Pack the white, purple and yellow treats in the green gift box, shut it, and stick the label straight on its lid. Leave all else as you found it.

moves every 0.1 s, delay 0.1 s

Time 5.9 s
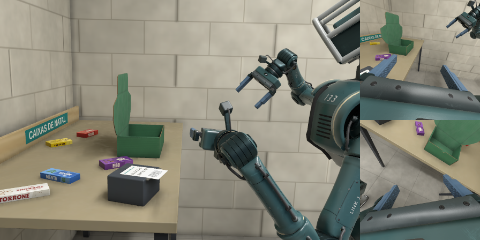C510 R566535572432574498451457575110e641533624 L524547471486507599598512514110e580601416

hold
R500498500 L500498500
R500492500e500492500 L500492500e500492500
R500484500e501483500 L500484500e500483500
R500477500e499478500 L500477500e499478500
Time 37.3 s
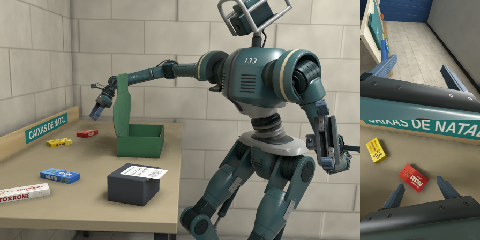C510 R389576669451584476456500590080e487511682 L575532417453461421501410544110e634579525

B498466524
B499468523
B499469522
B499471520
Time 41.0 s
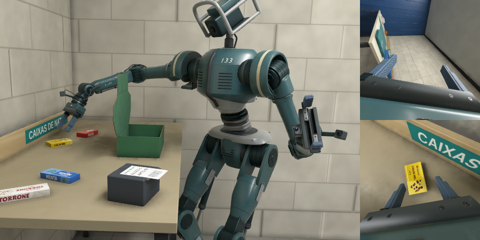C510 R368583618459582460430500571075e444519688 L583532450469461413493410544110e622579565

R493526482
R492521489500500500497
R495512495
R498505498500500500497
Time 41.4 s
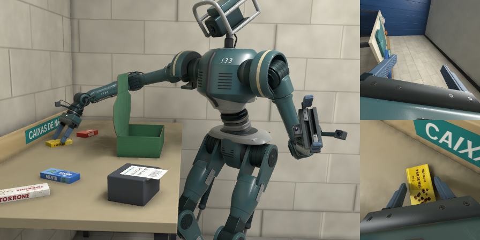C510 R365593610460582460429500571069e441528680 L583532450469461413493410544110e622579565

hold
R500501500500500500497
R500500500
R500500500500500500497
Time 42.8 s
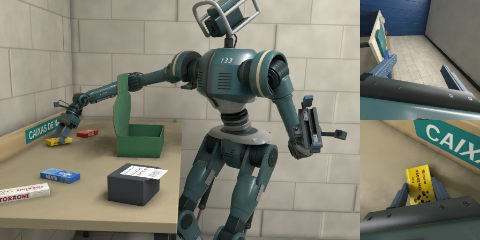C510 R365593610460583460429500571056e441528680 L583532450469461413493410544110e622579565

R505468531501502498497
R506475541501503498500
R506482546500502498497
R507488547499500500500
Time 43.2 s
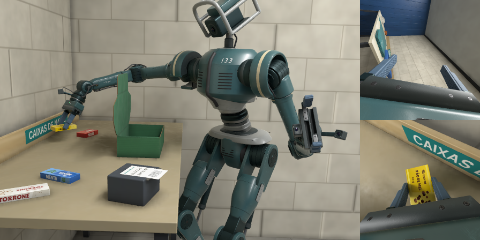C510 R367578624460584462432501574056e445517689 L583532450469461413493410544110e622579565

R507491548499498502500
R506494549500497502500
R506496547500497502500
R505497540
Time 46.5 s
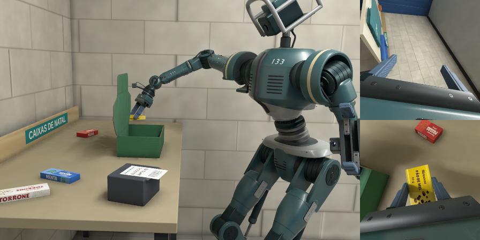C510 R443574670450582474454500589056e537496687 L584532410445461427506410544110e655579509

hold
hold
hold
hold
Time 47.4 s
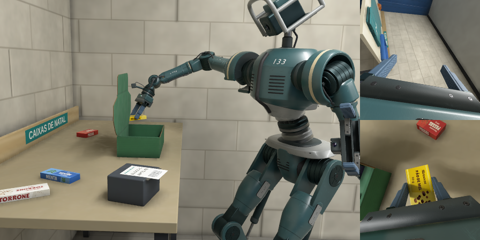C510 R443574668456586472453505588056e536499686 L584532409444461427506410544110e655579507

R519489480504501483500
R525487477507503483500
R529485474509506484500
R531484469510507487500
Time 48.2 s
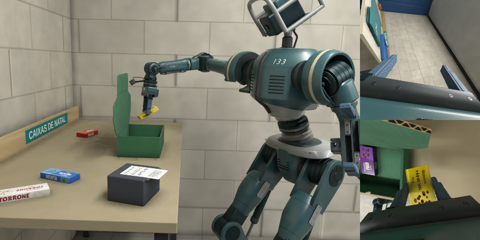C510 R462564644489599494467502594056e533501684 L584532409444461427506410544110e655579507

R506500457502508514500
R500504461499508516500
R495506465497509516500
R491507468496510515500
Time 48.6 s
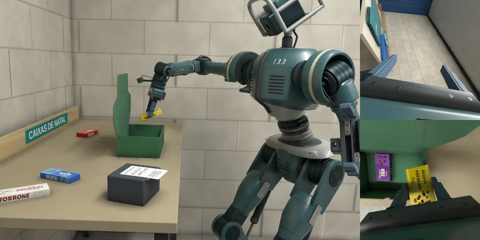C510 R465563626469595500479493597056e530506683 L584532409444461427506410544110e655579507

R489509472495511514500
R489511476495511513500
R490511481495510510500
R492509487496508508500
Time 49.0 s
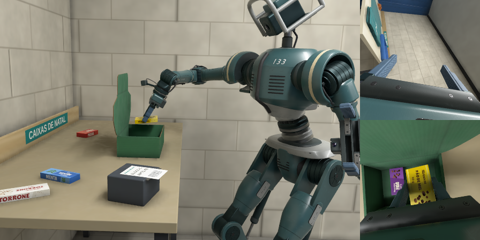C510 R461567613449586501495497600056e524519679 L584532409444461427506410544110e655579507

R496505493
R499501498500501501500
hold
R500500500500500500500
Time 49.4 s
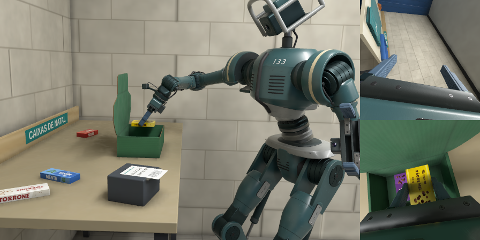C510 R459570609443582501503500600056e522525676 L584532409444461427506410544110e655579507

R499502500
R496509501
R492518502
R489528502
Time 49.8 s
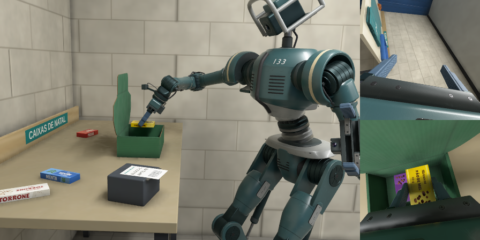C510 R458571609443582502503500600056e522526676 L584532409444461427506410544110e655579507

R489535501e499513495
R492536501e499512495
R494532500
R497524500
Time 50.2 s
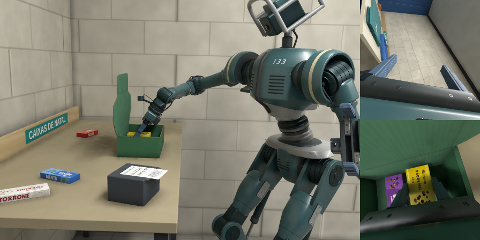C510 R454585610444583502503500600056e522531674 L584532409444461427506410544110e655579507

R500515500
R500507500
R500502500
hold
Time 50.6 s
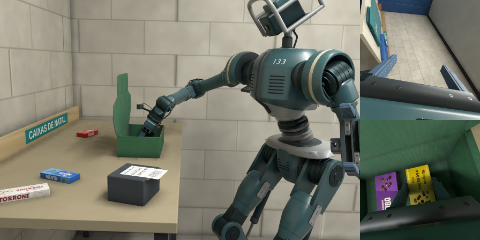C510 R453593610443582502503500600056e522534673 L584532409444461427506410544110e655580507

hold
R500500500500500500515 L512507504500501496500
R501498500 L525514508500503491497
R505487500 L529515511500506487500
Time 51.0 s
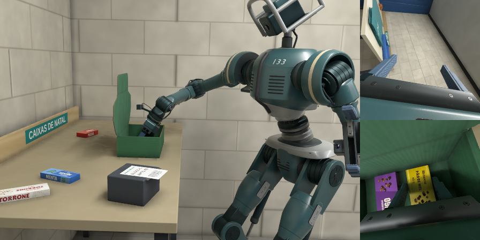C510 R453593610443582502503500600065e522534673 L587534411442463428503410544110e658578508

R508474500 L525512512500508485492
R511464500 L519508512499509484500
R514459500 L513505511498510484493
R520461503499501498500 L506502510498509484500
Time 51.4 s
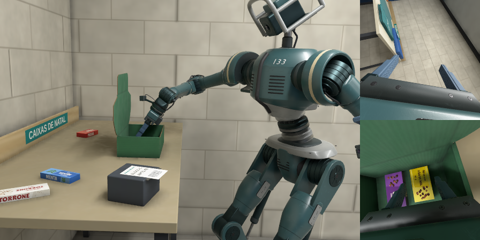C510 R457581610443582501503500600071e523529675 L597539416427478436488412545098e678564512

R526466507499501496500 L500500509499507484492
R529469513 L492499507499504483500
R528473516 L486500504500502483500e521452474
R518484511 L489499503500500490500e510472483
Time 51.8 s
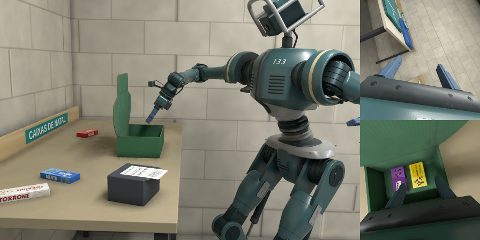C510 R469566614446584501504501600071e527515681 L595539419418497443470418548087e692544506

R506495503 L496499501499500497500e502494496
Le498506502
Le497509503
Le496511504
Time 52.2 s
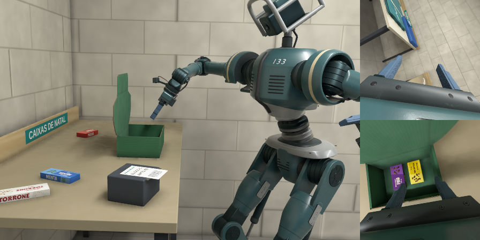C510 R472563616446584501504501600071e530505683 L594539420417501444465420549087e694538502

L500499500e495513505
Le493517506
Le490522507
Le486527509
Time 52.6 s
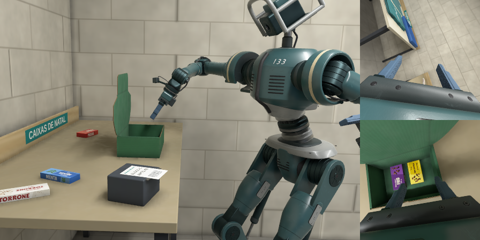C510 R471563616446584501504501600071e530506683 L594539420418501443465420549087e692544504

Le481531510
Le477534509
Le473535508
L499500500500500500491e469534507
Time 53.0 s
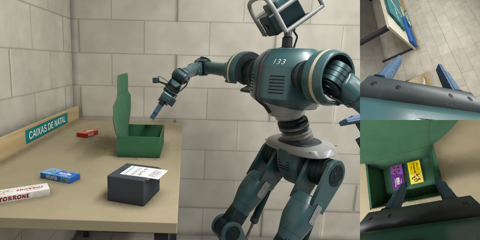C510 R471563616446584501504501600071e530506683 L594539420418501443465420549087e684557508

R504496503501500501500 L489501499501499496500e472526496
R510491507501499503500 L474504497501497490500e480515479
R512490508501499503500 L464506494501496487495e480511466
R507494504 L458511490502496487500e470514461
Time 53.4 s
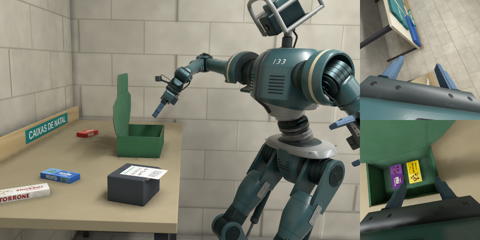C510 R474560618444583502503500600071e533501684 L586540419420510441456423547074e672568506

L453514487502496489500e462514461
L452517485501497491500e461511466
L454520485501499492500e462508471
L455523485501500494500e464506476
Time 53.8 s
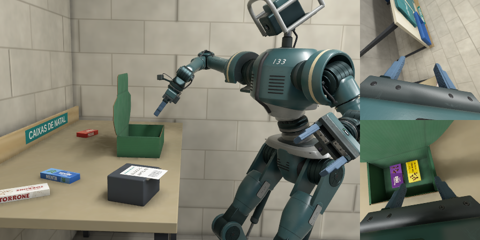C510 R475560618444583502503500600071e535497684 L566546413425523438443429542073e657574490

L459522485500500495500
L467519488500500496500
L477515491
L489508496
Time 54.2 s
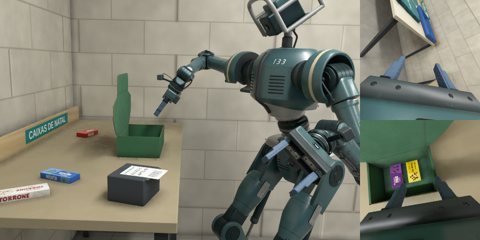C510 R475560618444583502503500600071e535497684 L551554407427528438438433542073e643576481

hold
L500500500
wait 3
R500500501
hold
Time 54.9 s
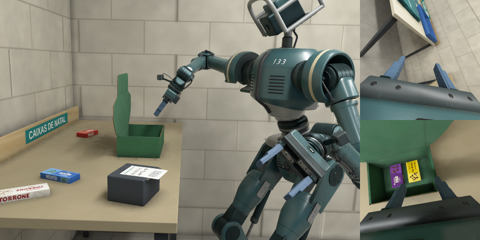C510 R475560618444583502503500600071e535497684 L548556406427529438438433542073e640577481

hold
hold
B502499498
B508498489
B517495475
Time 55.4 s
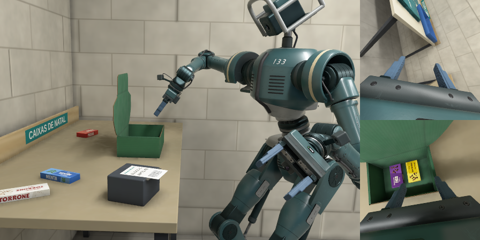C510 R475560618444583502503500600071e535497685 L548556406427529438438433542073e640577481

B527491460
B536488448
B542486438
B546484432
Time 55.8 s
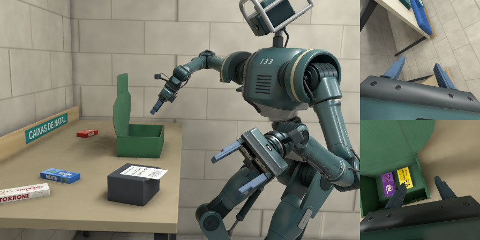C510 R470559631444582508514500599071e536497690 L519556412420529447444433548073e619577476

B549483428
B549482428
B547483431
B542485437
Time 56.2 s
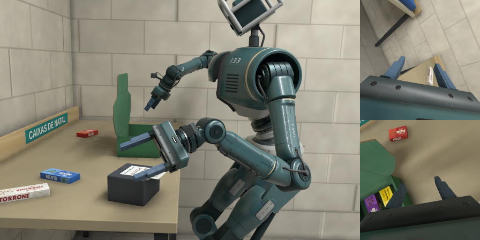C510 R464560656447583520535500594071e541497700 L464556432411529465455433559073e576577473

B536488446
B528491458
B519494472
B509497486
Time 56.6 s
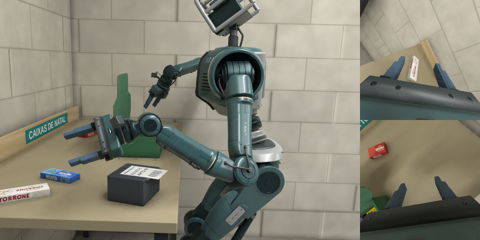C510 R463560677451583528550500587071e547497707 L426556456406529480465433566073e543577478

hold
hold
L501500500
hold
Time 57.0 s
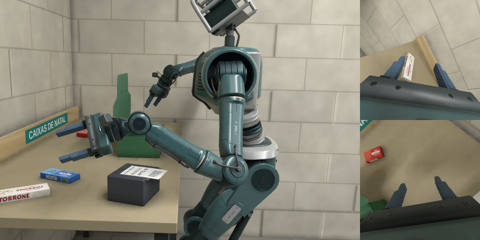C510 R463559680452583530552500585071e548497708 L421556460406529482467433567073e538577479

hold
R491507498500501497500 L504499488498502495500
R480514497501502495500 L506499478497504490500
R469520498500501498500 L502501479496507487500
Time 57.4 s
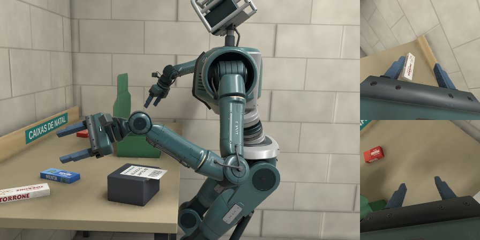C510 R462561680453583530552499585071e545501709 L422556458406531483466435568073e539575476

R464522500499498502500 L498503485496509485500
R468521500500497504500 L494504493496510484500
R475517499 L490505499497511484500
R486509499500499502500 L486506503496510484500
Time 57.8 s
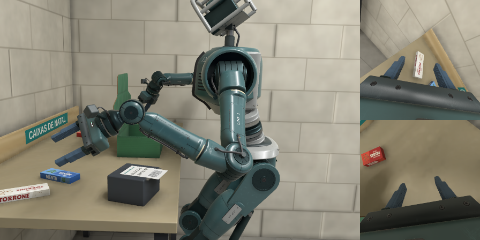C510 R448570679453583529551499586071e535524707 L422557451414550492462447576073e536563461

L483508507494509485500
R500500500 L480511511491506485500
L476514514489502485500
L472516517487498486500
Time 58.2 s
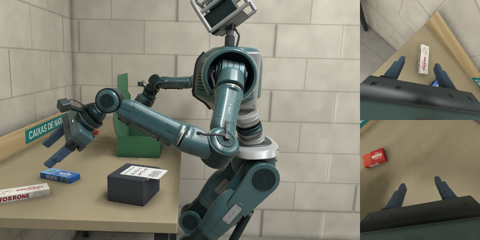C510 R444572679451582529551500586071e533527706 L415560453425566498463460584073e524552454

L470520521487496488500
L469525525488496488500
L470528528490497488500
L476527526492498491500e466494522
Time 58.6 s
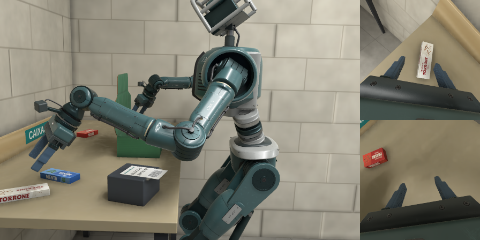C510 R444572679451582529551500586071e533527706 L402570463443580480453488587073e503550463

L484523519495500494500e479489510
L492513509e490492504
hold
hold
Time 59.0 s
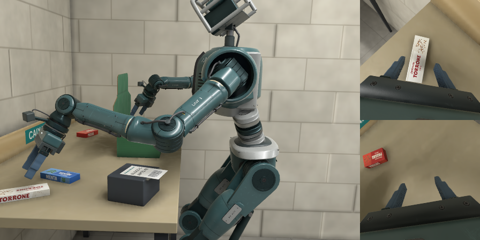C510 R444572679451582529550500586071e533527706 L394579471452583473451500587073e492547469

L501501500500500500500
L500500500
L500501500500500500497
L497508497
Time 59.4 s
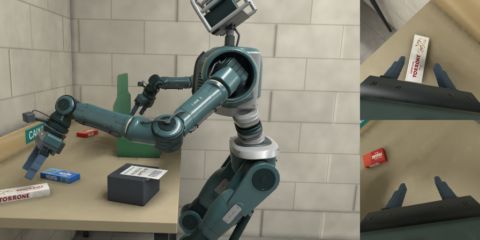C510 R444572679451582529551500586071e533527706 L394579471452583473451500587073e492547469

L495516493
L492522491500499500497
L489524491e494497503
L489521494500500500497
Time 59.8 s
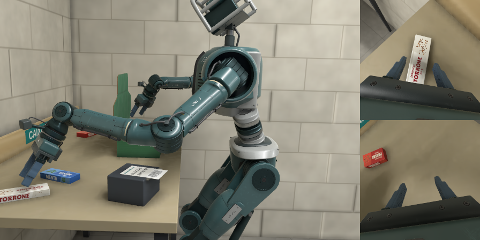C510 R444572679451582529550500586071e533527706 L392584469452583473451500587067e492548471

L492516495
L496510498500500500497
L498504498
L499501499500500500497
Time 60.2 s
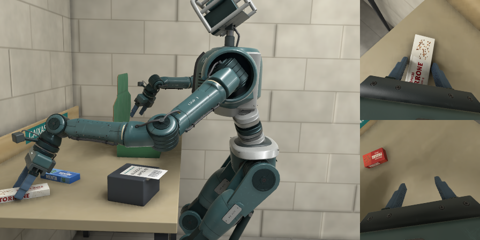C510 R444572679451582529550500586071e533527706 L388593466452583472451500587061e489548473

hold
L500500500500500500497
hold
L500500500500500500497
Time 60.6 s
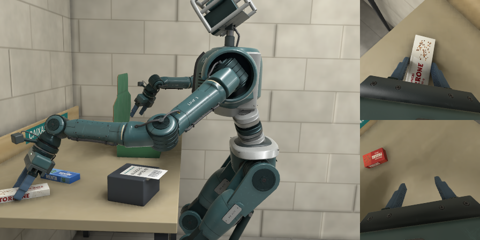C510 R444572679451582529550500586071e533527706 L388593466452583472451500587055e489548473

hold
L501500500500500500497
hold
L501500500500500500497
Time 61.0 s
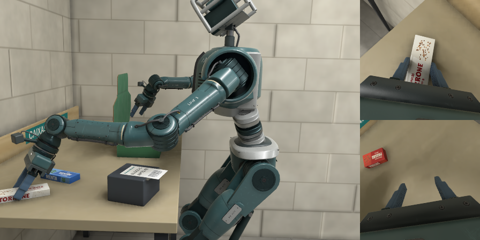C510 R444572679451582529550500586071e533527706 L388593466452583472451500587050e489548473

L500500500
L500500500500500500497
L500500500500500500497
L500493500500500500497
L500479500500500500497
L504470504500504500497
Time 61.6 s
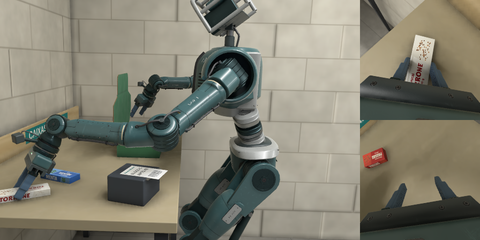C510 R444572679451582529550500586071e533527706 L388592466452583473451500587049e489547473

L514471512500510500500
L524477521500515499497
L531482528501517498500
L534486533501517498500
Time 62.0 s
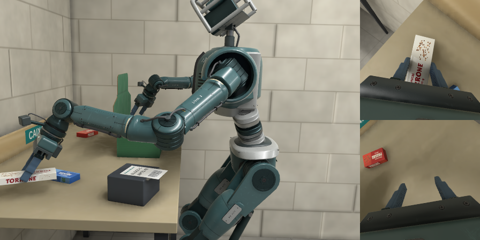C510 R444572679451582529550500586071e533527706 L394580471449583479462500593049e494545466

L536489535501517498500
L536492536501517499500
L537494537501517499500
L537496538501517500500
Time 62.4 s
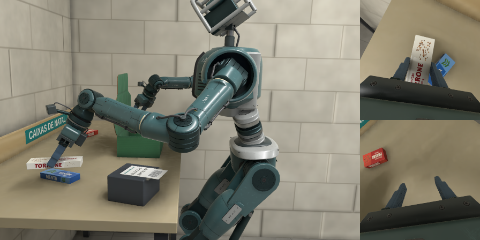C510 R444572679451582529550500586071e533527706 L409575486447585493487500599049e504544458

L537497538501517501500
L537499538501517501500
L537500538500517501500
L537502537500516501500
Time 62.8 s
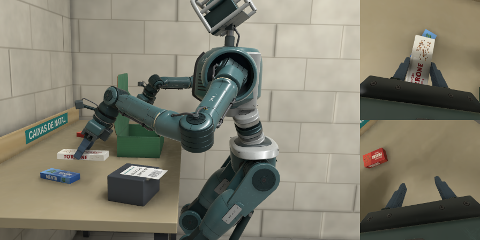C510 R444572679451582529550500586071e533527706 L425573502446584507512499599049e512542452

L536505537500515501500
L532507533500513500500
L526508527501511500500
L516506518501507500500
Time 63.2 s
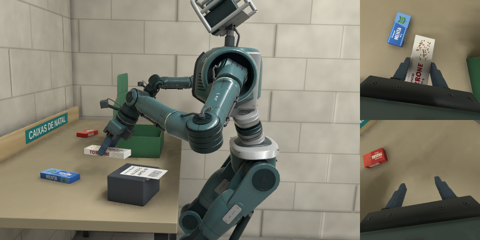C510 R444572679451582529551500586071e533527706 L440575517448583518534501594049e516542451

L507502507
hold
L500500500
hold
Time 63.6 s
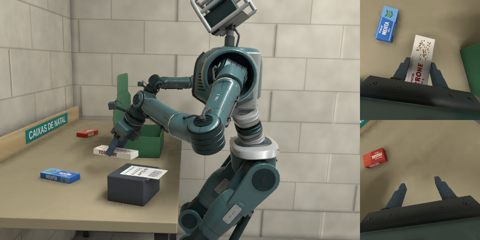C510 R444572679451582529550500586071e533527706 L444577522449583522539500592049e517543451

B497498500
B488493501
B477485502
B466477502
B458472502
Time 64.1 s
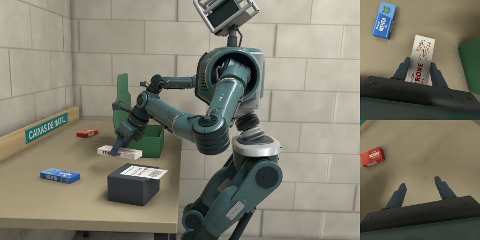C510 R449572681451582529550500586071e537528709 L449577524449583522539500592049e523543454

R501500501 B454469503
B453469503
B456471503
B462475502
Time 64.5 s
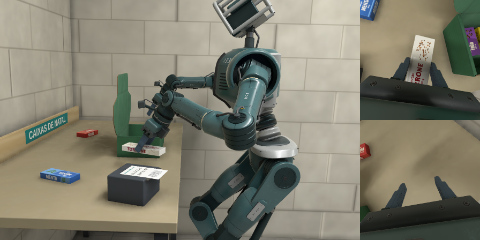C510 R468572693451582528550500587071e556527721 L469577536449583521538500592049e543543466

B471480502
B482488501
B493496501
hold
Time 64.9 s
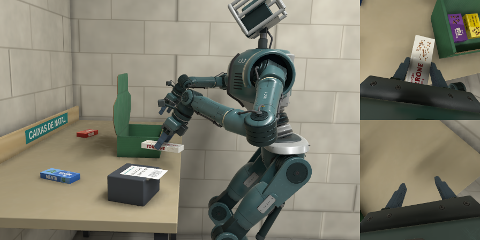C510 R481572701450582528549500587071e569527730 L483577544448583521538500593049e558543475

hold
hold
hold
hold
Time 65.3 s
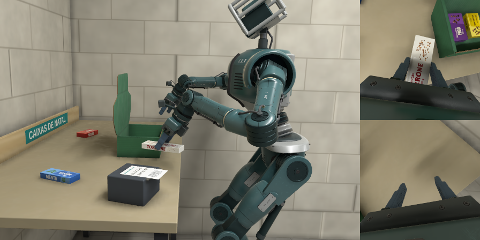C510 R481572701451582528549500587071e569527730 L483577544449583521538500593049e558543474

L498487507500505500500
L496475515499510501500
L494472522499514503500
L494476527498516504500
